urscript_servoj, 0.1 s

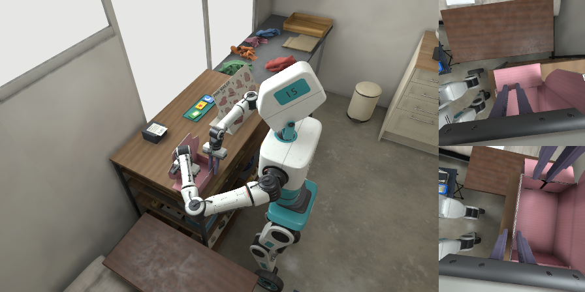R joints 84 15 -94 94 -94 72 -9, 429 47 901, 2 24 -97, 100 -3 1, 25. L joints 77 41 -75 96 82 -97 140, 484 201 939, 0 -2 -100, 100 -4 0, 21. Torso joints 386. Base. Camera -132 949 2232, 34 -60 -73, -89 -45 -4
servoj([1.4685, 0.2620, -1.6365, 1.6370, -1.6433, 1.2508, -0.1651]) # right
rq_move(206) # right
servoj([1.3418, 0.7191, -1.3053, 1.6699, 1.4244, -1.6859, 2.4515]) # left
rq_move(213) # left
set_torso([0.386])
set_base([0.000, 0.000, 0.0000])

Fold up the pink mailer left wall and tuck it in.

servoj([1.4683, 0.2561, -1.6342, 1.6195, -1.6353, 1.2543, -0.1777]) # right
servoj([1.3076, 0.7148, -1.3346, 1.6652, 1.3819, -1.6461, 2.4520]) # left
rq_move(215) # left
set_torso([0.385])
set_base([0.000, 0.000, -0.0005])
